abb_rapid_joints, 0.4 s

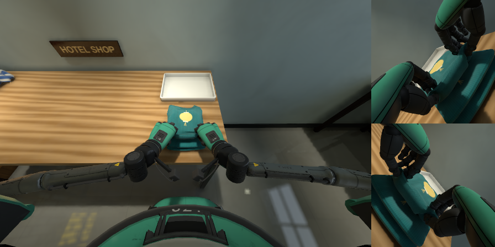R joints 46 57 -89 136 -25 -62 76, 390 -62 872, 50 7 -87, 77 42 48, 0, tips 23 45 122, 22 63 127, 5 56 125, -13 51 121, -28 53 110. L joints 38 56 -80 136 -24 -61 68, 392 59 873, 51 -5 -86, -76 45 -47, 1, tips 13 -43 122, 22 -59 126, 3 -59 126, -13 -51 122, -27 -53 109. Torso joints 277. Base. Head 0 48. Camera 117 0 1322, 60 0 -80, 0 -100 0
T_ROB_R: MoveAbsJ [45.5,57.2,-88.5,136.5,-24.9,-61.8,76.2], vmax, fine, tool0;
T_ROB_R: g_MoveTo 0.0;
T_ROB_R: Set_thumb [23.2,44.6,122.0];
T_ROB_R: Set_index [22.1,62.8,126.8];
T_ROB_R: Set_middle [4.8,56.2,125.2];
T_ROB_R: Set_ring [-12.6,51.2,121.4];
T_ROB_R: Set_little [-28.0,52.8,109.5];
T_ROB_L: MoveAbsJ [37.9,55.6,-80.4,136.1,-24.3,-60.6,68.4], vmax, fine, tool0;
T_ROB_L: g_MoveTo 1.1;
T_ROB_L: Set_thumb [13.4,-42.9,122.2];
T_ROB_L: Set_index [21.6,-58.9,125.8];
T_ROB_L: Set_middle [3.1,-59.2,126.4];
T_ROB_L: Set_ring [-12.9,-50.8,121.8];
T_ROB_L: Set_little [-27.2,-52.5,109.4];
Set_torso [276.6];
Set_base [0.0,0.0,0.0];
Set_head [0.0,48.1];

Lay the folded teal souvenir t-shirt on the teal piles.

T_ROB_R: MoveAbsJ [43.9,57.4,-89.3,137.3,-27.2,-62.7,76.6], vmax, fine, tool0;
T_ROB_R: Set_thumb [19.0,64.2,112.7];
T_ROB_R: Set_index [20.2,42.0,119.0];
T_ROB_R: Set_middle [4.7,48.9,121.6];
T_ROB_R: Set_ring [-12.6,51.1,121.4];
T_ROB_R: Set_little [-27.9,52.8,109.5];
T_ROB_L: MoveAbsJ [36.1,56.1,-81.1,137.0,-26.7,-61.3,69.1], vmax, fine, tool0;
T_ROB_L: g_MoveTo 0.0;
T_ROB_L: Set_thumb [17.8,-63.8,112.0];
T_ROB_L: Set_index [20.3,-42.4,118.9];
T_ROB_L: Set_middle [4.1,-48.2,121.3];
T_ROB_L: Set_ring [-12.9,-51.5,121.8];
Set_base [0.1,-0.1,0.0];
